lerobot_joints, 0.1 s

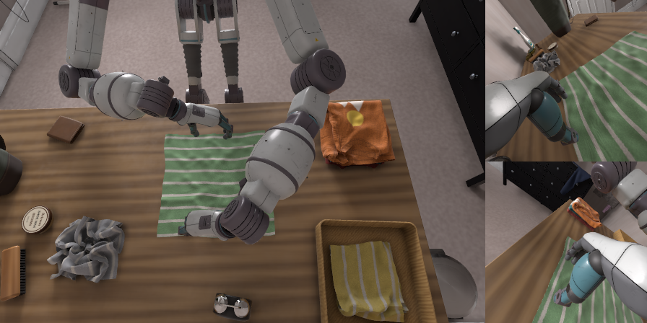R joints 61 28 -52 119 64 -80 -25, 511 65 830, 0 0 -100, -4 100 0, 84, tips 21 6 154, 29 110 155, 5 110 155. L joints 88 26 -59 64 92 -75 -62, 842 86 830, -2 0 -100, -2 100 0, 84, tips 21 -6 154, 30 -110 155, 6 -110 154. Torso joints 444. Base. Camera 989 235 1641, -41 -6 -91, -2 100 -6
{"right_j1.pos": 61.5, "right_j2.pos": 28.3, "right_j3.pos": -51.7, "right_j4.pos": 119.0, "right_j5.pos": 64.3, "right_j6.pos": -79.8, "right_j7.pos": -25.2, "right_grip.pos": 70, "right_thumb_x.pos": 21.0, "right_thumb_y.pos": 6.1, "right_thumb_z.pos": 153.6, "right_index_x.pos": 29.4, "right_index_y.pos": 110.3, "right_index_z.pos": 155.1, "right_middle_x.pos": 5.4, "right_middle_y.pos": 110.0, "right_middle_z.pos": 154.7, "left_j1.pos": 87.7, "left_j2.pos": 26.4, "left_j3.pos": -58.9, "left_j4.pos": 64.2, "left_j5.pos": 92.4, "left_j6.pos": -74.9, "left_j7.pos": -62.1, "left_grip.pos": 71, "left_thumb_x.pos": 21.2, "left_thumb_y.pos": -5.7, "left_thumb_z.pos": 153.5, "left_index_x.pos": 29.7, "left_index_y.pos": -110.0, "left_index_z.pos": 154.8, "left_middle_x.pos": 5.7, "left_middle_y.pos": -110.0, "left_middle_z.pos": 154.3, "t1.pos": 444.0, "forward.pos": 0.0, "left.pos": 0.0, "turn_left.pos": 0.0}

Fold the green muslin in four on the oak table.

{"right_j1.pos": 60.9, "right_j2.pos": 28.9, "right_j3.pos": -51.4, "right_j4.pos": 119.5, "right_j5.pos": 63.7, "right_j6.pos": -79.3, "right_j7.pos": -24.8, "right_grip.pos": 70, "right_thumb_x.pos": 21.1, "right_thumb_y.pos": 6.5, "right_thumb_z.pos": 153.5, "right_index_x.pos": 30.2, "right_index_y.pos": 109.4, "right_index_z.pos": 154.9, "right_middle_x.pos": 5.4, "right_middle_y.pos": 109.4, "right_middle_z.pos": 154.8, "left_j1.pos": 87.6, "left_j2.pos": 26.1, "left_j3.pos": -59.1, "left_j4.pos": 64.3, "left_j5.pos": 91.9, "left_j6.pos": -74.6, "left_j7.pos": -61.4, "left_grip.pos": 71, "left_thumb_x.pos": 21.4, "left_thumb_y.pos": -5.1, "left_thumb_z.pos": 153.3, "left_index_x.pos": 29.7, "left_index_y.pos": -109.8, "left_index_z.pos": 154.7, "left_middle_x.pos": 5.8, "left_middle_y.pos": -110.2, "left_middle_z.pos": 154.3, "t1.pos": 444.0, "forward.pos": 0.1, "left.pos": 0.2, "turn_left.pos": 0.0}
